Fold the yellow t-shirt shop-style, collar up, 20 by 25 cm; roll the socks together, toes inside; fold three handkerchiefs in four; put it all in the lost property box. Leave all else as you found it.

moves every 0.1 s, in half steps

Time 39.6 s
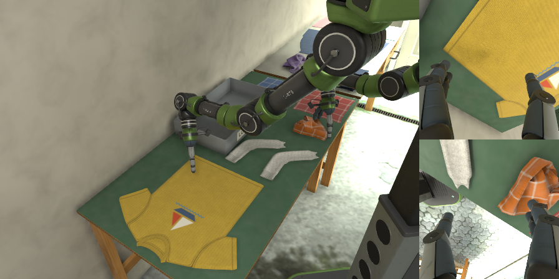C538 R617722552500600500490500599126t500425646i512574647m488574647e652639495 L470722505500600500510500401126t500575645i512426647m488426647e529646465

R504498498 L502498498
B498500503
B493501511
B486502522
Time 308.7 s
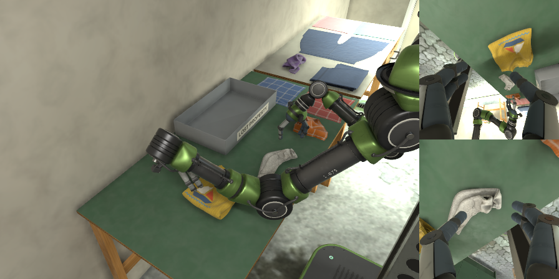C538 R578724536492600500597507525080t500451646i512548647m488548647e664702493 L476684438534593513466499594075t500546645i512454647m488455646e536677409

R503566494
R502562498
R502556500
R502552500
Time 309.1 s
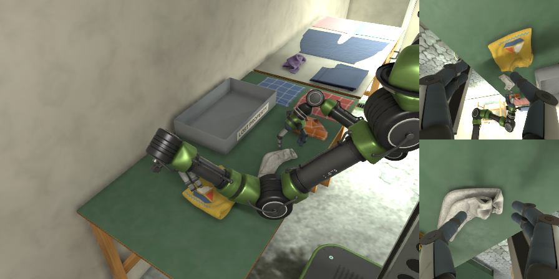C538 R578734535493600498596507526080t500451646i512548647m488548647e667702491 L476684438534593513466499594075t500546645i512454647m488455646e536677409

R502546500
R502540500
R502534500
R504528499
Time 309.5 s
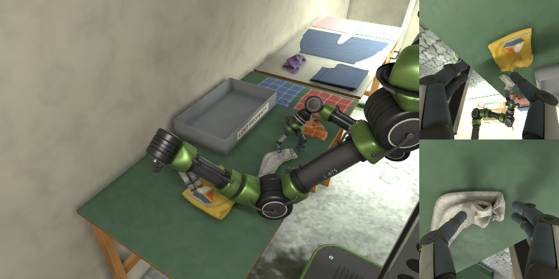C538 R578742535493600498596507526080t500451646i512548647m488548647e668702491 L476684438534593513466499594075t500546645i512454647m488455646e536677409

R502522500
R502516500
hold
hold
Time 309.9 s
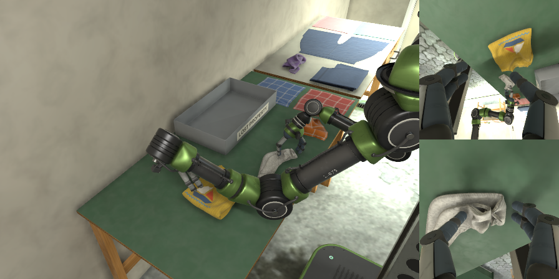C538 R578745535493600498596507526080t500451646i512548647m488548647e668702490 L476684438534593513466499594075t500546645i512454647m488455646e536677409

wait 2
Rt500504500i500495500m500495500
hold
Rt500504500m500495500
Rt500504500i500495500m500495500
Rt500505500i500495500m500495500
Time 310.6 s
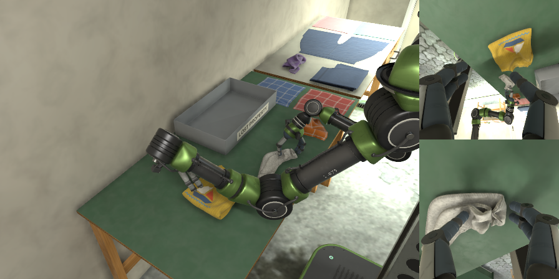C538 R578745535493600498596507526070t500455646i512543647m488542647e668702490 L476684438534593513466499594075t500546645i512454647m488455646e536677409

Ri500495500m500495500
Rt500505500i500495500m500495500
Rt500505500i500495500m500495500
Rt500505500i500495500m500495500
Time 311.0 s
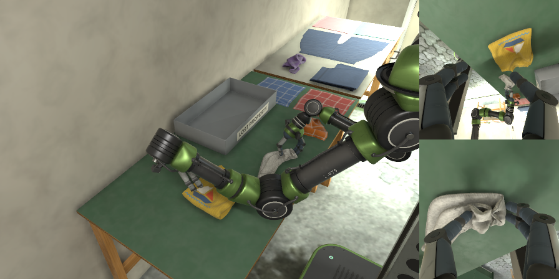C538 R578745535493600498596507526058t500461646i512536647m488536647e668702490 L476684438534593513466499594075t500546645i512454647m488455646e536677409

Rt500505500i500495500m500495500
Rt500505500i500495500m500495500
Rt500505500i500495500m500495500
Rt500505500i500495500m500495500
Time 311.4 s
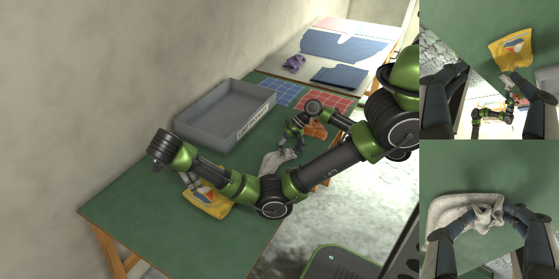C538 R578745535493600498596507526047t500467646i512531647m488531647e668702490 L476684438534593513466499594075t500546645i512454647m488455646e536677409

Rt500505500i500495500m500495500
Rt500506500i500494500m500495500
Rt500506500i500494500m500495500
Rt500506500i500494500m500495500
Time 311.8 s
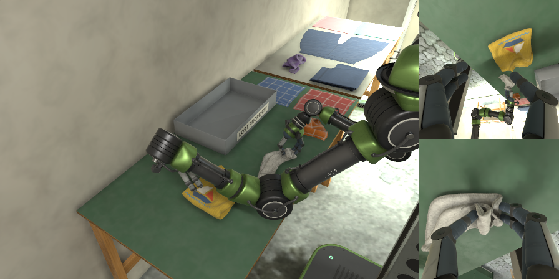C538 R578745535493600498596507526035t500473646i512524647m488525647e668702490 L476684438534593513466499594075t500546645i512454647m488455646e536677409

Rt500506500i500494500m500495500
Rt500506500i500494500m500495500
Rt500506500i500494500m500495500
Rt500506500i500494500m500495500
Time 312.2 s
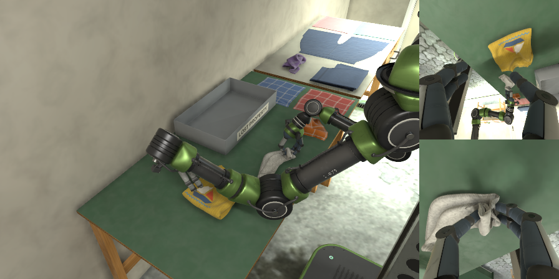C538 R578745535493600498596507526022t500480646i512518647m488520647e668702490 L476684438534593513466499594075t500546645i512454647m488455646e536677409

Rt500506500i500494500m500495500
Rt500506500i500494500m500495500
Rt500506500i500494500m500494500
Rt500506500i500494500m500494500
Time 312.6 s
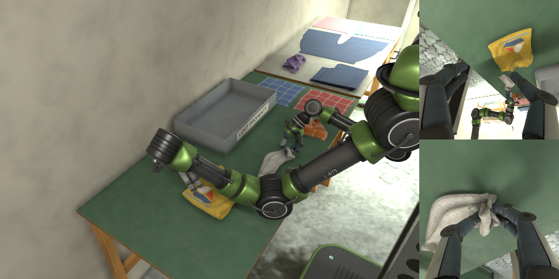C538 R578745535493600498596507526011t500485646i512512647m488515647e668702490 L476684438534593513466499594075t500546645i512454647m488455646e536677409

Rt500507500i500494500m500494500
Rt500507499i500493499m500494499
Rt500508499i500493499m500494499
Rt500503499i500492499m500493500
Ri500497498m500494499
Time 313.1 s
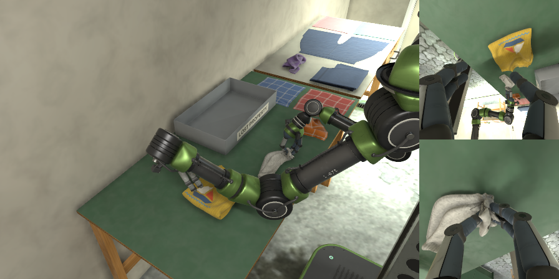C538 R578745535493600498596507526004t500489647i512509648m488510648e668702490 L476684438534593513466499594075t500546645i512454647m488455646e536677409

Rt500503498i500497498m500492499
Rm500491498
hold
R502498500t500507497i500495498m500495497
Rt500512496i500492497m500493496
Rt500515493i500489495m500490494
Rt500515493i500489495m500489495
hold
Rt500514494
hold
hold
hold
R502498502
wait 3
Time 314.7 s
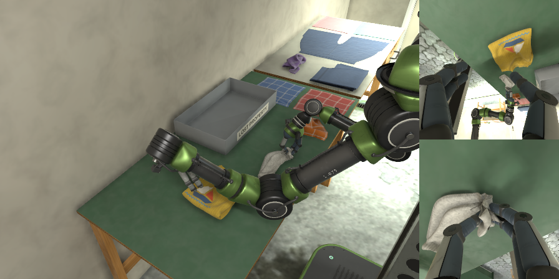C538 R578744535493600498596507526002t500489646i512508647m488508648e668702490 L476684438534593513466499594075t500546645i512454647m488455646e536677409

hold
R502498500
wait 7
R502498500
hold
hold
hold
R502490500504496487500
R500482498509494475500
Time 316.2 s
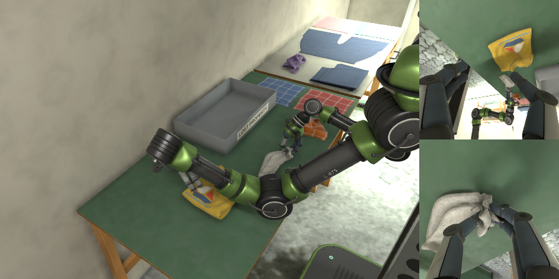C538 R578744535496600499596504527002t500489646i512508647m488508648e668702491 L476684438534593513466499594075t500546645i512454647m488455646e536677409

R496478499511494462500
R494478497513494458500
R494482497513494458500
R494484497515494458500
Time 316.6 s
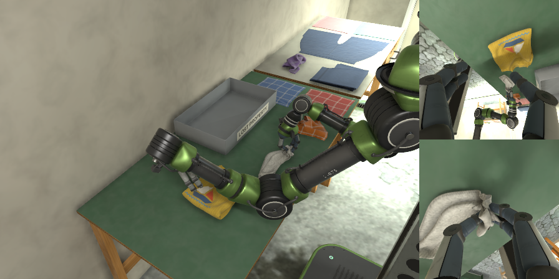C538 R578741535519598506593480530001t500489646i512508647m488508648e659702496 L476684438534593513466499594075t500546645i512454647m488455646e536677409

R494490497515494458500
R494492497515492460500
R492494497515492460500
R491496495515492460500
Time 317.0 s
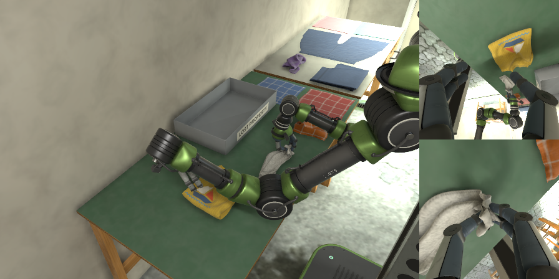C538 R577739534538591514586460531001t500490646i512508647m488508648e649700499 L476684438534593513466499594075t500546645i512454647m488455646e536677408

R491500495517494459500
R491502495517494459500
R491504495517494459500
R491506495517494459500
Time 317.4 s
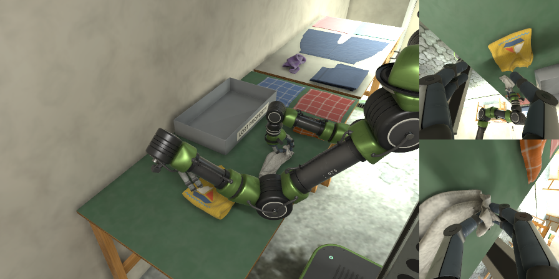C538 R575740534559577525571436529001t500490646i512508647m488508648e638698501 L476684438534593513466499594075t500546645i512454647m488455646e536677408

R491508495517494459500
R491510495517492461500
R491510495517492461500
R491510495517492463500
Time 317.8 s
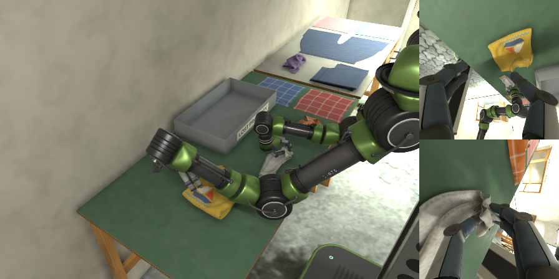C538 R574741533574559534553419525001t500490646i512508647m488508648e628694501 L476684438534593513466499594075t500546645i512454647m488455646e536677409

R494506497513496474500
hold
R500500500503500496500
hold
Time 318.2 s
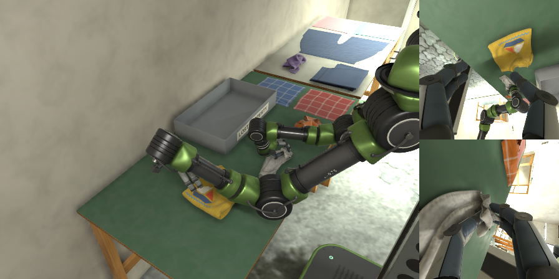C538 R573741533578550537545413521001t500491645i512508647m488508648e623691500 L476684438534593513466499594075t500546645i512454647m488455646e536677409

hold
hold
hold
hold
hold
R504498499
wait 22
R504496501t500509496i500492497m500491496
R504494501498498500500t500498499i500503499m500502498
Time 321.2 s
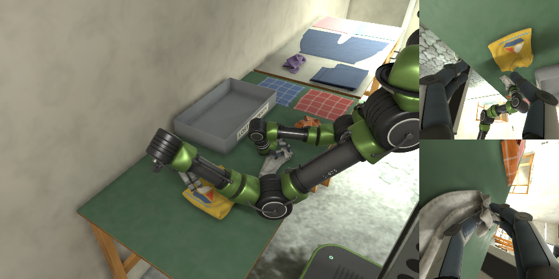C538 R573741533578550537545413521001t500490645i512508647m488509648e623691500 L476684438534593513466499594075t500546645i512454647m488455646e536677408

R506492503t500486500i500514499m500514499
R506492503t500483500i500517499m500516499
R508492503500500500500t500484500i500516499m500516499
R506492501t500492500i500508500m500508500
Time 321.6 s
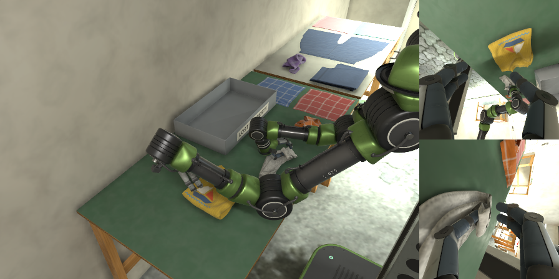C538 R574740533578550538545414522030t500475645i512523646m488522647e624692500 L476684438534593513466499594075t500546645i512454647m488455646e536677408

R506490501t500498500
R506490501
R506490503
R506492503
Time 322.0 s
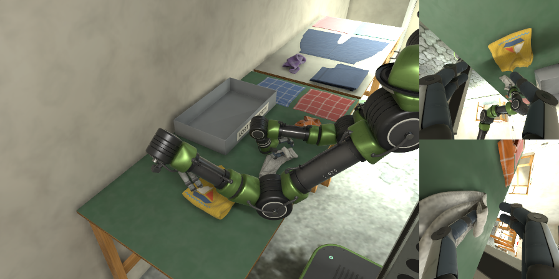C538 R575739534578550538545413522035t500473645i512526646m488526647e624692500 L476684438534593513466499594075t500546645i512454647m488455646e536677408

R506492503
R504492501
R491492495
R478494487
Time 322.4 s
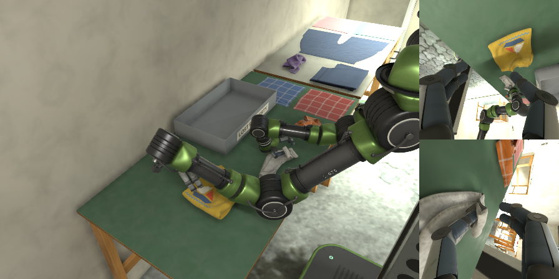C538 R575738534578550538545413522035t500473645i512526646m488526647e624692500 L476684438534593513466499594075t500546645i512454647m488455646e536677408

R467496482
R463498481
R467496482
R472496484
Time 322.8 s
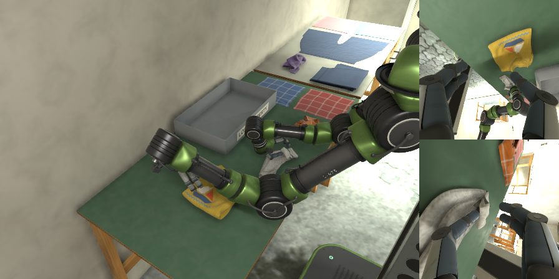C538 R569737531578550538545413522035t500473645i512526646m488526647e619689500 L476684438534593513466499594075t500546645i512454647m488455646e536677408

R478494489
R483494492
R489490493499500504500
R493484495495500509500
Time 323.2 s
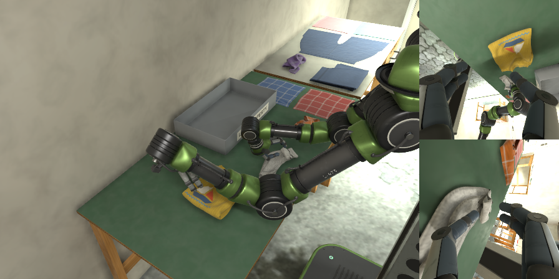C538 R565736529578550538545414522035t500473645i512526646m488526647e615687500 L476684438534593513466499594075t500546645i512454647m488455646e536677409

R496476497494500513500
R498470498494500513500
R500464500494500513500
R502462500494500513500
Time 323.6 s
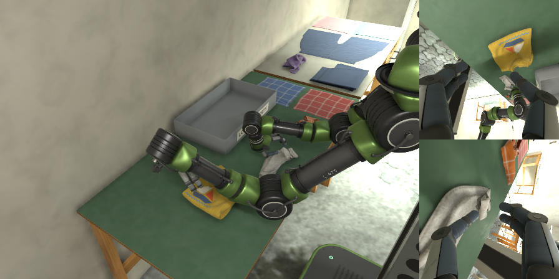C538 R564733529575556536550417525035t500473645i512526646m488526647e618689500 L476684438534593513466499594075t500546645i512454647m488455646e536677409

R502470500
hold
hold
hold
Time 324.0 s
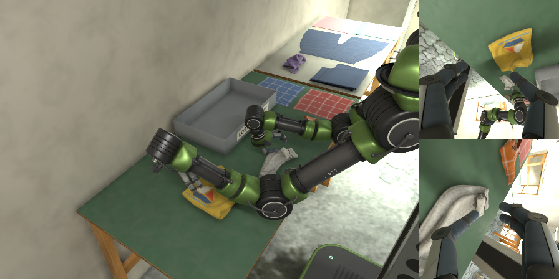C538 R564729528572560535554420527035t500473645i512526646m488526647e619689500 L476684438534593513466499594075t500546645i512454647m488455646e536677408

hold
R513498504496502513500t500495500i500504500m500504500
R521498509489504526500t500487500i500512500m500512500
R530498512486506534500t500488500
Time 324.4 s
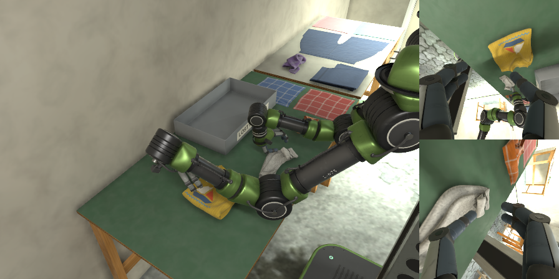C538 R565729529567567532560426528048t500466645i512532647m488532647e622691500 L475684438534593513466499594075t500546645i512454647m488455646e536677409

R534500512485506538500
R534498512485506538500
R534500512483506539500
R532498512483506539500
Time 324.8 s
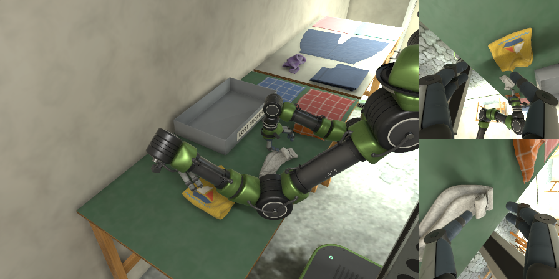C538 R570729531552582523576443532059t500461645i512537646m488537647e633696501 L476684438534593513466499594075t500546645i512454647m488455646e536677408

R532500512483508539500
R532498512483508539500
R534500514483508539500
R534500514485506538500
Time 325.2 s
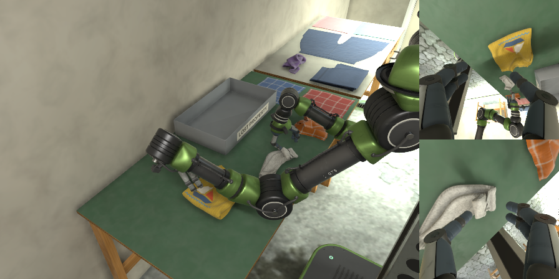C538 R574730532533593513588464533059t500461645i512537646m488537647e645700500 L476684438534593513466499594075t500546645i512454647m488455646e536677408

R532500512485506536500
R523498507489504526500
R515498504494502515500
hold
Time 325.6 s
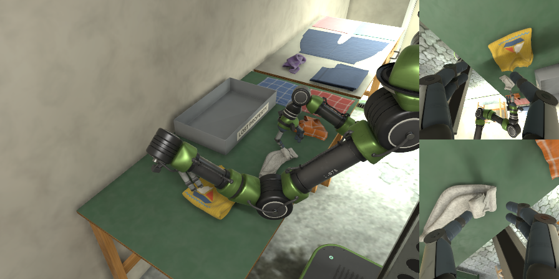C538 R577730534520598507592479532059t500461645i512537646m488537647e654701498 L476684438534593513466499594075t500546645i512454647m488455646e536677408

hold
R502500500
hold
R508502503499500504500t500508500i500492500m500491500
R519504506497502510500t500512500i500488500m500488500
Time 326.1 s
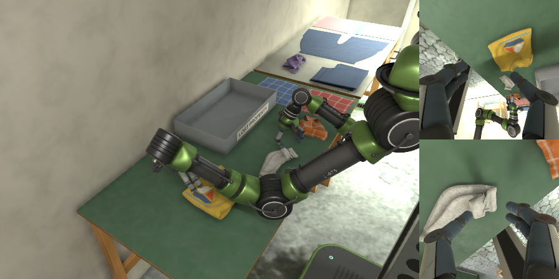C538 R577730534520598507592479533059t500461645i512537646m488537647e655701498 L476684438534593513466499594075t500546645i512454647m488455646e536677408

R530508510494504515500t500512500i500488500m500488500
R534510510494504519500t500512500i500488500m500487500
R534514510493504521500t500503500i500499500m500498500
R527516509493504521500t500504499i500497499m500496499
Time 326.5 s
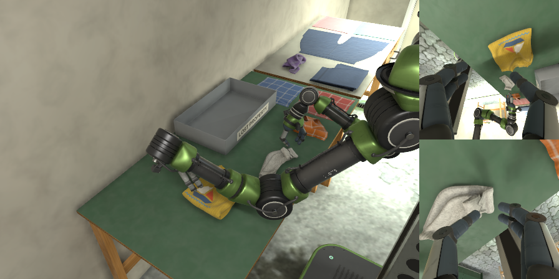C538 R581731535512599504594488532031t500475645i512524647m488523647e662702495 L476684438534593513466499594075t500546645i512454647m488455646e536677408

R523518507493504521500t500503500i500497500m500496500
R519520506493504521500t500505500i500495500m500494500
R517522504493502521500
R513522504493502521500t500501500i500499500m500499500
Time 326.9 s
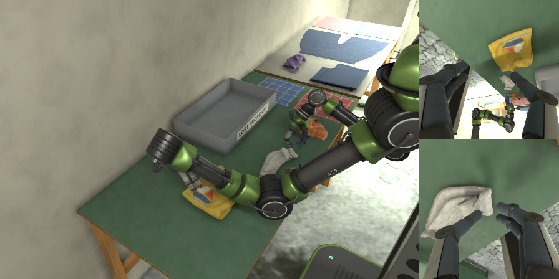C538 R584735536498600499595502530023t500480645i512520646m488518647e668702490 L476684438534593513466499594075t500546645i512454647m488455646e536677409

R508526503494502517500t500504499i500497499m500496499
R504528501498502512500t500501500i500497500m500499500
R500532498499502506500t500503499m500497499
R496532499t500506498i500495499m500495498
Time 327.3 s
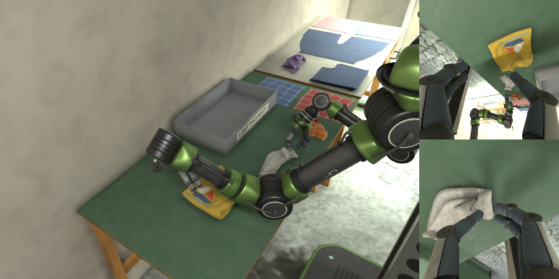C538 R585739536490599497595510529018t500482645i512518646m488516646e671702487 L476684438534593513466499594075t500546645i512454647m488455646e536677409

R496530497t500500501i500500501m500501500
R498526498i500501500
R500520500
R502516500i500501500
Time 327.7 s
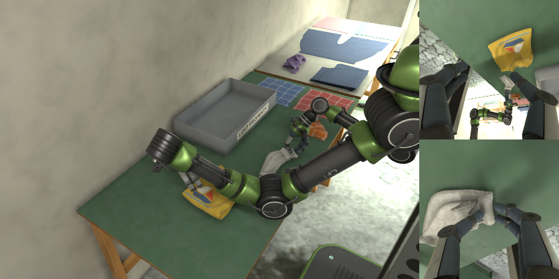C538 R584744536490599497595510528018t500482646i512517646m488517646e672702487 L476684438534593513466499594075t500546645i512454647m488455646e536677409

R502510500t500499500
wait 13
Rt500499500
hold
hold
hold
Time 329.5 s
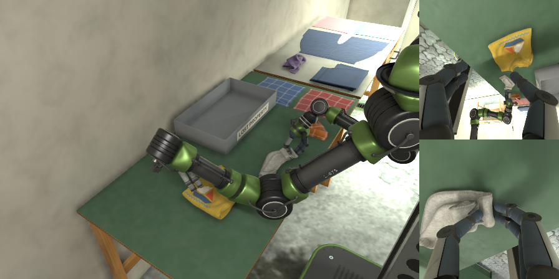C538 R584745536490599497595510528019t500481646i512518646m488517646e672702487 L476684438534593513466499594075t500546645i512454647m488455646e536677409

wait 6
Rt500501500
hold
hold
Rt500502500i500498500m500498500
R504500501t500505500i500495500m500496500
R506500501
Rt500505500i500495500m500495500
Rt500505500i500495500m500495500
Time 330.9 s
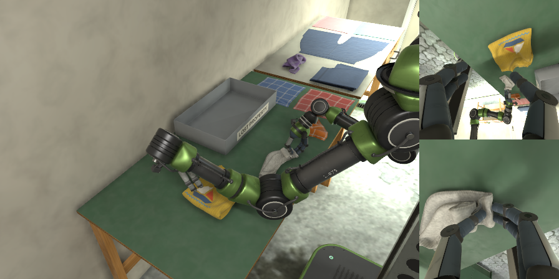C538 R584745536490599497595510528009t500487646i512513647m488513646e672702487 L476684438534593513466499594075t500546645i512454647m488455646e536677409

R504498501t500505500i500495500
Rt500505500i500495500m500495500
Rt500505500i500495500m500495500
R504500499t500505500i500495500m500495500
Rt500506500i500494500m500495500
